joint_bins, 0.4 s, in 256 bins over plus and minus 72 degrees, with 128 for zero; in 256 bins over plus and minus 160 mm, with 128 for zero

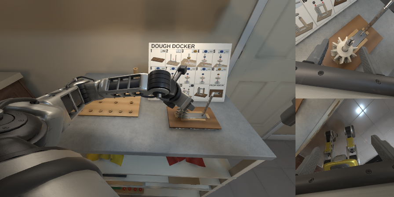R joints 108 35 -65 113 -61 115 -93, 319 -121 288, 0 0 -100, 0 -100 0, 110. L joints 56 48 -60 126 -140 76 49, 483 122 98, 66 -25 -71, -36 -93 -1, 68. Torso joints 409. Base. Head 35 40. Camera 110 49 412, 63 44 -64, 57 -82 0

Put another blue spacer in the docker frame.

128 128 128 128 128 128 128 255 130 131 131 133 133 131 128 157 128 128 128 128 128 128
